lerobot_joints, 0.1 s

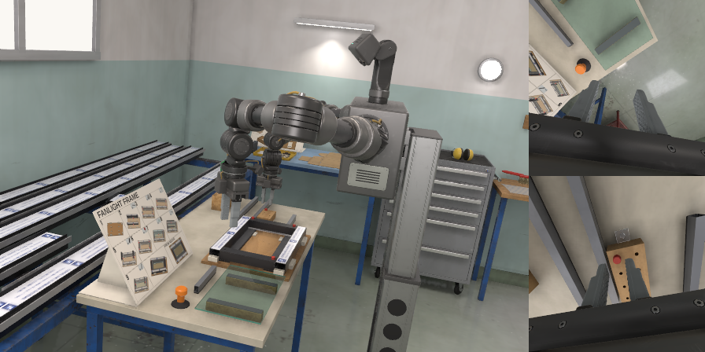R joints 82 58 -118 87 -55 -2 31, 467 -492 895, 0 1 -100, -100 4 0, 25. L joints 125 67 -124 125 -81 9 5, 393 442 1127, 1 0 -100, -65 76 0, 50. Torso joints 875. Base. Camera 64 1695 1593, 19 -95 -25, -97 -22 11
{"right_j1.pos": 81.9, "right_j2.pos": 58.1, "right_j3.pos": -117.7, "right_j4.pos": 86.8, "right_j5.pos": -54.9, "right_j6.pos": -2.3, "right_j7.pos": 31.4, "right_grip.pos": 22, "left_j1.pos": 124.6, "left_j2.pos": 67.3, "left_j3.pos": -124.4, "left_j4.pos": 125.1, "left_j5.pos": -81.1, "left_j6.pos": 8.9, "left_j7.pos": 4.9, "left_grip.pos": 45, "t1.pos": 874.8, "forward.pos": 0.0, "left.pos": 0.0, "turn_left.pos": 0.0}

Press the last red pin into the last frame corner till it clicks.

{"right_j1.pos": 78.8, "right_j2.pos": 56.7, "right_j3.pos": -117.7, "right_j4.pos": 84.3, "right_j5.pos": -52.3, "right_j6.pos": -2.5, "right_j7.pos": 30.5, "right_grip.pos": 22, "left_j1.pos": 124.6, "left_j2.pos": 67.3, "left_j3.pos": -124.4, "left_j4.pos": 125.2, "left_j5.pos": -81.1, "left_j6.pos": 8.9, "left_j7.pos": 4.9, "left_grip.pos": 45, "t1.pos": 874.7, "forward.pos": 0.0, "left.pos": 0.0, "turn_left.pos": 0.0}
